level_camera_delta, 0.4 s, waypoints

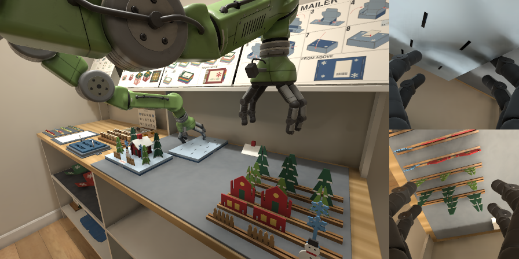R 177 112 427, 0 100 0, -63 0 78, 99, tips 18 -58 147, 18 58 147, -18 58 147, -18 -58 147. L -16 301 899, 33 82 47, -94 28 18, 89, tips 18 54 146, 18 -51 146, -18 -51 146, -18 51 146. Base. Camera 348, -1 27 96, 100 5 0

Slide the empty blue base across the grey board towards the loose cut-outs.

R500500500500500500501i500500500m500500500r500500500 L542500466500500499481t501490500i500500500m500500500r500500500 B500500500
